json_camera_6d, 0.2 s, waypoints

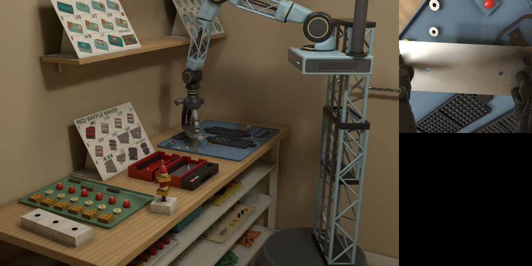R -38 -38 2565, 0 96 29, -27 -28 92, 152, tips 0 -90 177, 30 90 178, 0 88 179, -30 88 179. Camera 825, 0 -96 -29
{"arm": {"position": [-0.038, -0.038, 2.565], "rotation": [-0.963, 0.079, -0.256, -0.268, -0.283, 0.921], "gripper": 0.152, "thumb": [0.000, -0.090, 0.177], "index": [0.030, 0.090, 0.178], "middle": [0.000, 0.088, 0.179], "ring": [-0.030, 0.088, 0.179]}}

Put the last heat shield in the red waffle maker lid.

{"arm": {"position": [-0.064, -0.021, 2.507], "rotation": [-0.988, 0.046, -0.149, -0.156, -0.290, 0.944], "gripper": 0.152, "thumb": [0.000, -0.107, 0.168], "index": [0.030, 0.090, 0.178], "middle": [0.000, 0.102, 0.173], "ring": [-0.030, 0.100, 0.174]}}
